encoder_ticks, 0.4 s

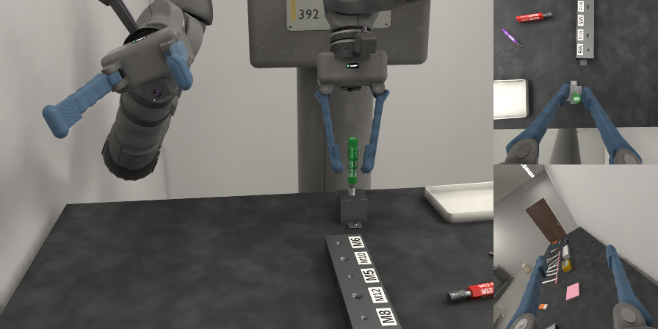R joints 20 21 -13 129 16 -73 -113, 637 -242 271, 100 0 -7, -2 -94 -34, 124. L joints 101 12 -108 138 -147 104 94, 349 10 90, 41 -1 -91, -3 -100 0, 25. Camera 1231 -57 421, -93 -9 -35, -8 100 -4
2276,2290,1900,3520,2234,1221,758,124,3193,2188,822,3613,379,3228,3118,25

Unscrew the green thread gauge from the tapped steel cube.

2276,2290,1900,3520,2233,1220,758,124,3243,2389,746,3643,527,2783,2522,25
